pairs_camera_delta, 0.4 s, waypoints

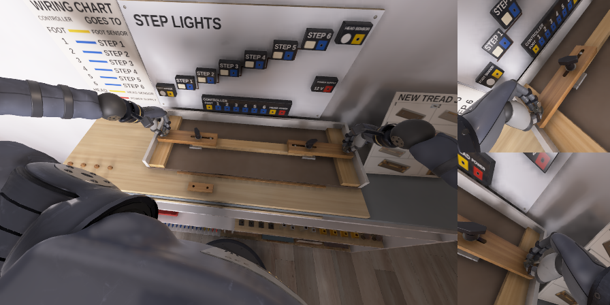R 442 -21 623, 0 56 83, 21 -81 55, 9, tips 15 33 124, 24 56 125, 7 58 125, -10 42 56, -22 42 51. L -257 -85 667, 0 56 83, -48 73 -49, 9, tips 15 -33 124, 23 -57 126, 6 -55 124, -10 -41 58, -22 -40 52. Base. Head 26 56. Camera 1469, 0 -56 -83

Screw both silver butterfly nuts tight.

R: position x=+1 y=+0 z=+0 rotation rx=+0.1 ry=+6.3 rz=+8.6 grip=-9 thumb thumb_x=+2 thumb_y=+14 thumb_z=-4 index index_x=-1 index_y=-5 index_z=-2 middle middle_x=-1 middle_y=-5 middle_z=-2 ring ring_x=+0 ring_y=+2 ring_z=-1 little little_x=+1 little_y=-1 little_z=+1 | L: position x=+0 y=+1 z=+0 rotation rx=-0.1 ry=+6.0 rz=+8.8 grip=-9 thumb thumb_x=-1 thumb_y=-10 thumb_z=-3 index index_x=-1 index_y=+8 index_z=-3 middle middle_x=+0 middle_y=+4 middle_z=-2 ring ring_x=+0 ring_y=-3 ring_z=-2 little little_x=+0 little_y=-1 little_z=-2 | base forward=+0 left=+0 turn_left=+0.0 | head pan=-0.2 tilt=+0.0
